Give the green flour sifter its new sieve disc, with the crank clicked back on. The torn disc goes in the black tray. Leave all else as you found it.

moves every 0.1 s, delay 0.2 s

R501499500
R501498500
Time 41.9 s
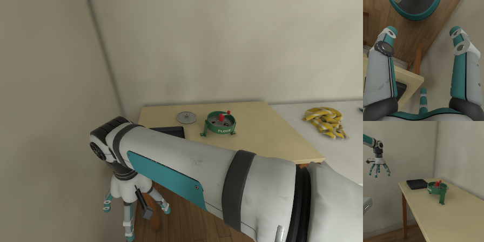C538 R469613303500600500405500532158t500410647i585472647m553573647r447573647l415472647e552534247

R501494500e499494501
R501488499e499488500
R501483499e499483500
R501479500e499481500
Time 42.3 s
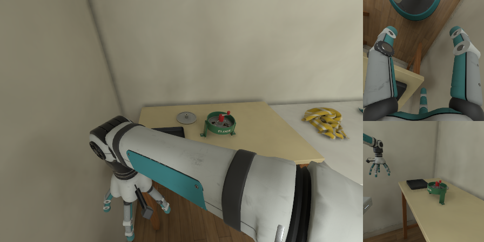C538 R469612303500600500405500532158t500410647i585472647m553573647r447573647l415472647e552535247

R501475500e500480500
R501475500e500480500
R501478500e499480501
R501480500e499480501
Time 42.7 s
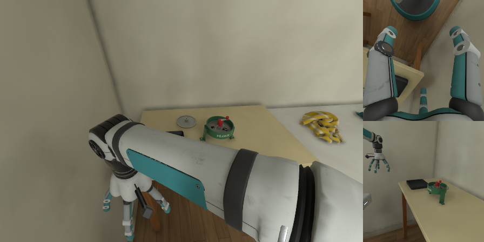C538 R469611303500600500405500532158t500410647i585472647m553573647r447573647l415472647e552534246

R501480499e499480501
R501479499e499480500
R501479500e499480501
R501479500e499480501
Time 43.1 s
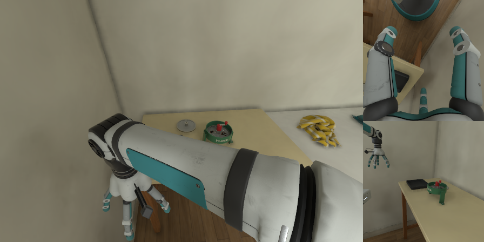C538 R469611303500600500405500532158t500410647i585472647m553573647r447573647l415472647e552534246

R501480500e499480501
R501480499e499480500
R501479499e499480500
R501479500e499480500
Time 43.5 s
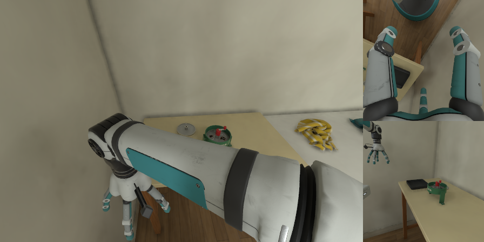C538 R469611303500600500405500532158t500410647i585472647m553573647r447573647l415472647e552535246

R501480500e499480501
R501481500e499480501
R501480500e499480500
R501479500e499480500
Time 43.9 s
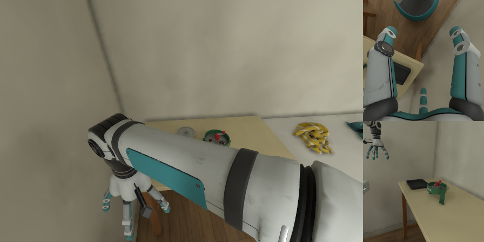C538 R469611303500600500405500532158t500410647i585472647m553573647r447573647l415472647e552535246

R502479499e499480500
R502482499e499480501
R501486500e498480501
R501491500e498486501
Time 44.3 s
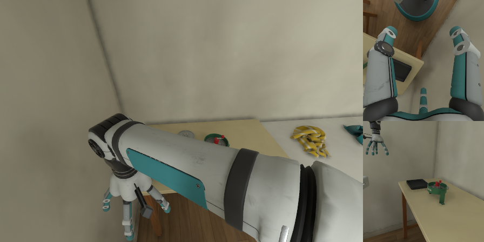C538 R469611303500600500405500532158t500410647i585472647m553573647r447573647l415472647e552534246

hold
hold
hold
hold
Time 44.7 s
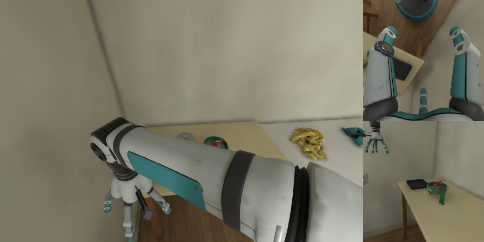C538 R469613303500600500405500532158t500410647i585472647m553573647r447573647l415472647e552534247

hold
B501501500
B508506500
B519515500
B531525500
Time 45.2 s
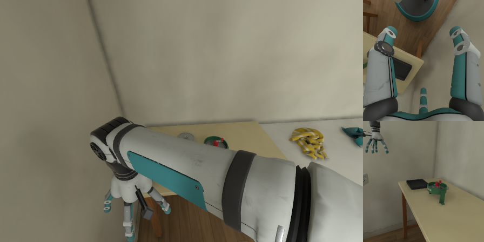C538 R469613303500600500405500532158t500410647i585472647m553573647r447573647l415472647e552534248

B539531500
B541533499
B539531499
B532526500
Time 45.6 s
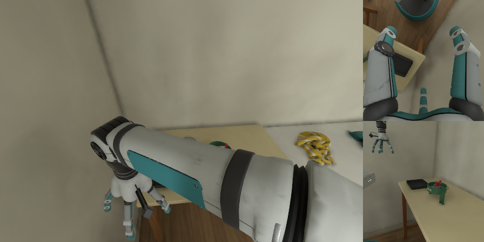C538 R469613304500600500405500532158t500410647i585472647m553573647r447573647l415472647e552534247

B521517500
B509507500
hold
hold
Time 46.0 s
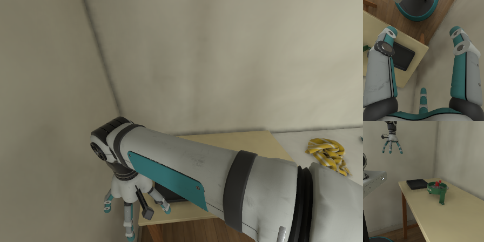C538 R469613302500600499405500532158t500410647i585472647m553573647r447573647l415472647e553534245

hold
R499500502
hold
hold
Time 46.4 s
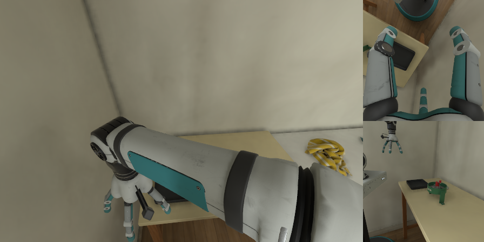C538 R469613303500600500405500532158t500410647i585472647m553573647r447573647l415472647e552534247

hold
R510502505t500502500i498501500m499499500r501499500l502501500
R519505512500501500500t500505500i495502500m497496500r503496500l505502500
R530507519500502500500t500508500i492502500m495493500r505493500l508502500
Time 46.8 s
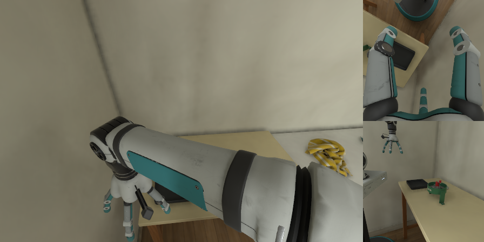C538 R469613303500600500405500532158t500410647i585472647m553573647r447573647l415472647e552534246

R538509524500502500500t500510500i491503500m494492500r506492500l509503500
R541510527500503500500t500509500i491503500m494492500r506492500l509503500
R542510528t500507500i491503500m494492500r506492500l509503500
R543511528501502500500t500506500i490503500m494492500r506492500l510503500
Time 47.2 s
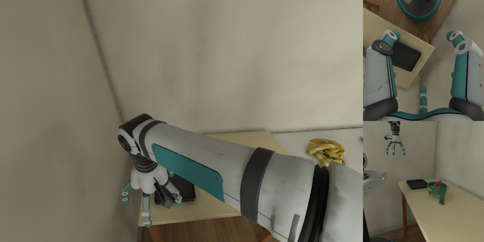C538 R480616311500600500406500534146t500419647i577475647m547565647r453565647l423475647e555534244

R543511527501503500500t500506500i490503500m494491500r506491500l510503500
R543511527501503499500t500506500i490503500m494491500r506491500l510503500
R542511528501503499500t500507500i490504500m494491500r506491500l510503500
R542511528t500508500i490504500m493491500r507491500l510504500
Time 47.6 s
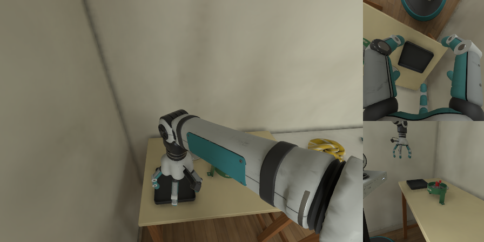C538 R498621323499600499408499538123t500428647i565479647m540555647r460555647l435479647e556534242

R543511528500502499500t500508500i489504500m493491500r507491500l511504500
R543511527500503499500t500508500i489503500m493491500r507491500l511504500
R542511527501503499500t500508500i490503500m497496500r503496500l510503500
R542511528501503499500t500509500i495501500m497496500r503496500l505501500
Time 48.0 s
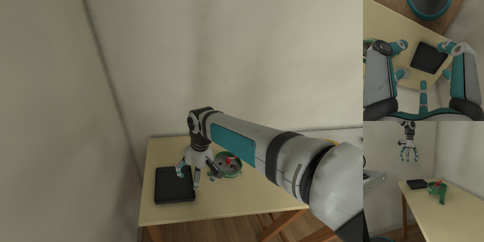C538 R517626336499600499409500541099t500438647i553483647m532544647r468544647l447483647e554534246

R543511528t500510500i496501500m497496500r503496500l503501500
R543511528501502499500t500505500
R543511528501503499500t500505500
R542511528501503499500t500504499i496502499m497496499r503496499l505502499
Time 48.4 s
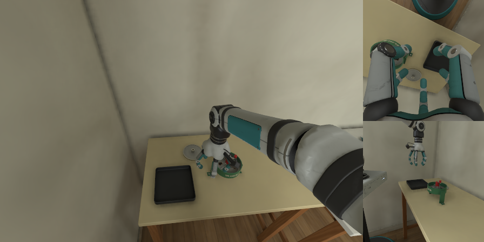C538 R535631348499600499411500545082t500449647i544485647m528538647r472538647l456485647e553535254

R542511527501503500500t500509498i489504497m493491497r507491497l512504497
R542511527t500502500i501500500m501501500r499501500l500500499
R540510526500502499500l496499501
R533508521500502499500t500497501m504505501r496505501
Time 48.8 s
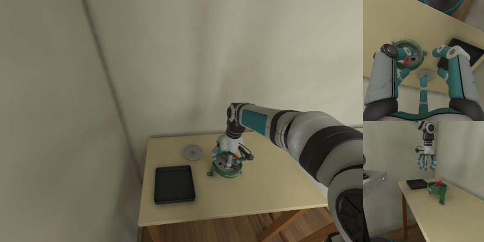C538 R553637360499600500413500549068t500456646i539488646m524533646r476533646l461487646e554537265

R524506515501502499500
R515503508
R508501504
R504500501
